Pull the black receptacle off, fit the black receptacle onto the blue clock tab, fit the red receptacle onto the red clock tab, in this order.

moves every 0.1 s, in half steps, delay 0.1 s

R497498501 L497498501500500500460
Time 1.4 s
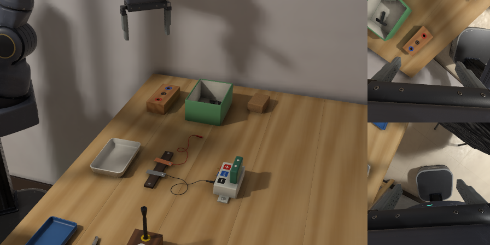C532 R377615461500600500406500466110e307549498 L478622567500600500406500467110e403543576

L501502489500496500460
L508508471498492499460
L518518442497484496500
L527526417496478495460
L529532403496474495460
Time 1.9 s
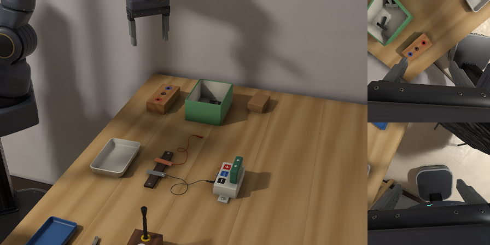C532 R377615461500600500406500466110e308549498 L481625558501600499409501459076e406544575

L531532399496472495460
L531532399496472495464
L531532399496472495500
L533532400495472493500
L531532399494472495500
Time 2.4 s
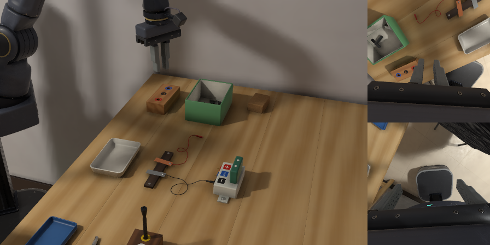C532 R377615461500600500406500466110e307549498 L491634530506600496423502436018e423550568

L531532399494472495500
L533532400496472495500
L533532400496472495500
L534532398494470495500
L532532402495472493500
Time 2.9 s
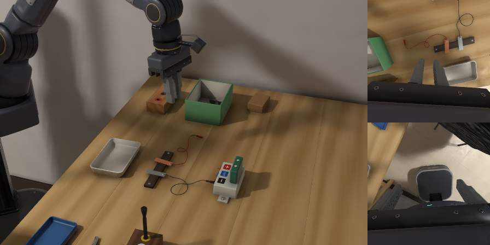C532 R377615461500600500406500466110e307549498 L500643503510599494442501418018e436560554

L532532402496472494500e540554431
L532536402496472495500
L536544408496474495500
L536554420496480495500
L538562439496484495500
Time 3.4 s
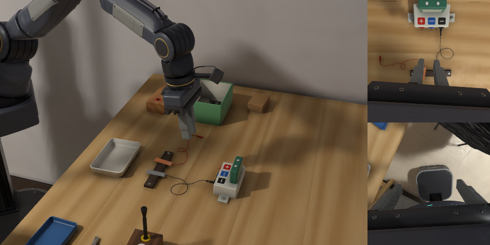C532 R377615461500600500406500466110e307549498 L509655479515599494462501407018e445577535

L532558463497490496500
L522546480
L512524495
L504508502
hold
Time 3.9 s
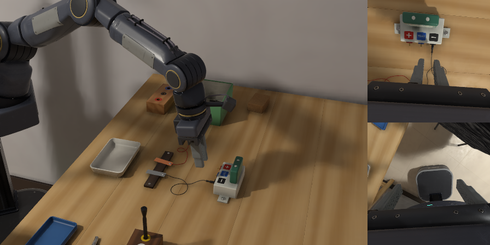C532 R377615461500600500406500466110e307549498 L514665473517598494466500406018e449587528

hold
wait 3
L496494503
hold
hold
hold
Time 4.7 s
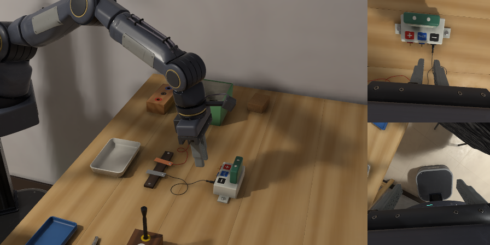C532 R377615461500600500406500466110e307549498 L514664473517598494466500406018e448587529

L499506497
L503514495
L510526489500498500500
L514534487
L511538488
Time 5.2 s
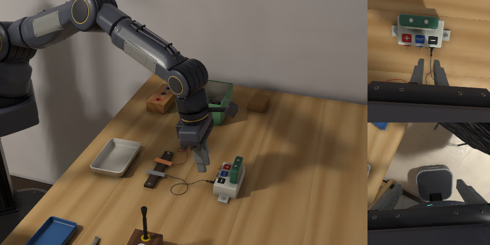C532 R377615461500600500406500466110e307549498 L516670471517598494467500406018e450593526

L509536491
L506526496
L503516499
L500506500
hold
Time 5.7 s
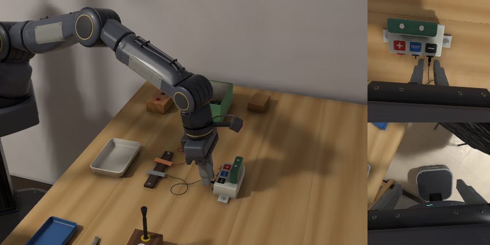C532 R377615461500600500406500466110e307549498 L518676470517598494467500406018e451599523

hold
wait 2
L497496501498500499482
hold
hold
L497498501
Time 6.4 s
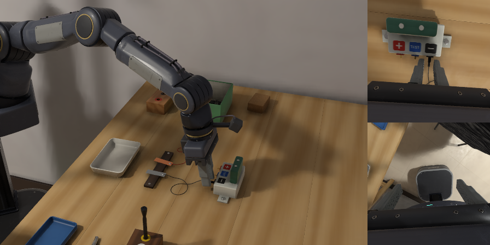C532 R377615461500600500406500466110e307549498 L518676469517598494467499406018e451598524

hold
hold
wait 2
L496498503
L491498504
L488500505
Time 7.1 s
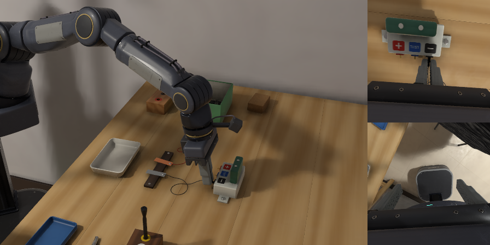C532 R377615461500600500406500466110e307549498 L518676469518598493467499406005e451598524

L483500507502500501500
L480500508
L480502508
hold
L496498503
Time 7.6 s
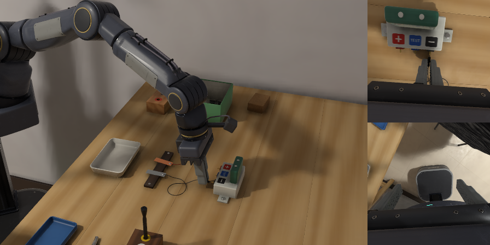C532 R377615461500600500406500466110e307549498 L515677470517598494467500406005e450595525

hold
hold
hold
L501496507
L503496515
L508496524
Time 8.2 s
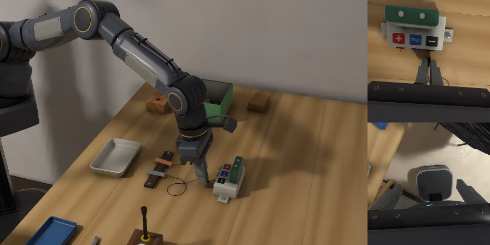C532 R377615461500600500406500466110e307549498 L516677471517598494467500406005e451594526

L509494527
L507494526
L504496518
L502496510
hold
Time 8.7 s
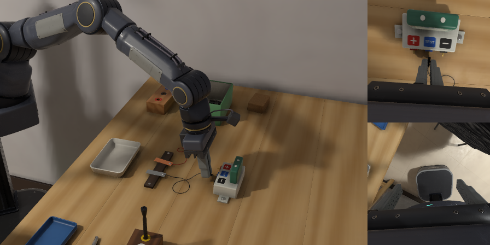C532 R377615461500600500406500466110e307549498 L518676477517598494467500406005e451592529

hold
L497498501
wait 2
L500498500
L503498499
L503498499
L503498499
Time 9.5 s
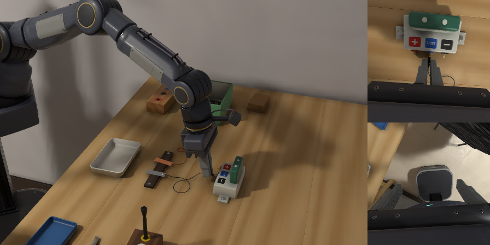C532 R377615461500600500406500466110e307549498 L519676477517598494467500406005e452593529

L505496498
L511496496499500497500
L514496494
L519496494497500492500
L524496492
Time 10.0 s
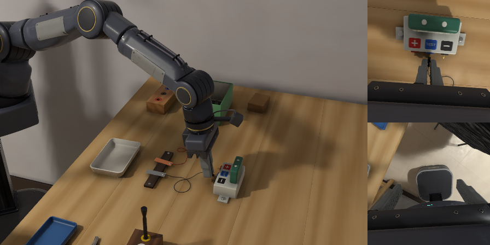C532 R376615461500600500406500466110e307549498 L519676477516599495467500406005e452596528

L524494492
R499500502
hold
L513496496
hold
